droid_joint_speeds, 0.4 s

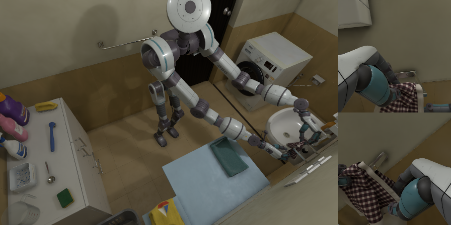R joints 58 -19 -13 36 -52 -1 125, 973 263 930, 49 84 -23, 87 -48 7, 13, tips 21 42 153, 30 75 155, 6 75 154. L joints 64 24 -11 58 61 -50 -8, 993 318 1052, 32 -51 -80, -93 -1 -37, 2, tips 21 -46 153, 29 -67 153, 6 -70 153. Torso joints 535. Base. Camera 754 -751 2055, -40 41 -82, 64 76 6

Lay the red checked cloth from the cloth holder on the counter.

[0.01, 0.05, -0.13, 0.02, 0.07, -0.02, 0.05, 1.00, 0.000, 0.015, 0.000, 0.000, -0.019, 0.000, 0.000, -0.017, 0.000, 0.00, 0.00, 0.00, 0.00, 0.00, 0.00, 0.00, 1.00, 0.000, 0.000, 0.000, 0.000, 0.000, 0.000, 0.000, 0.000, 0.000, 0.000, 0.000, 0.000, 0.000]
